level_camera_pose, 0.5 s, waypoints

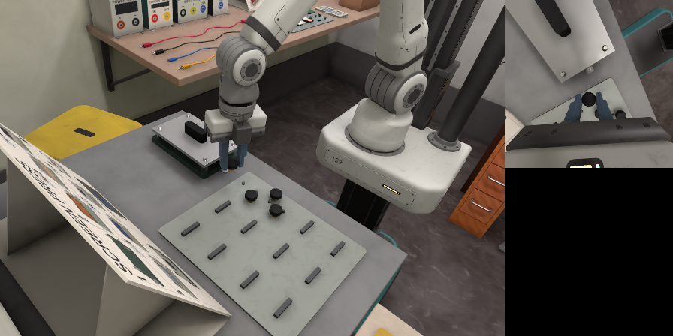R 9 480 597, 0 100 0, 92 0 38, 26. Camera 544, 7 63 77, 99 -11 0
R502620399500600500592500538026

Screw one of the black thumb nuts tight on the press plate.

R493616404500600501535500594019
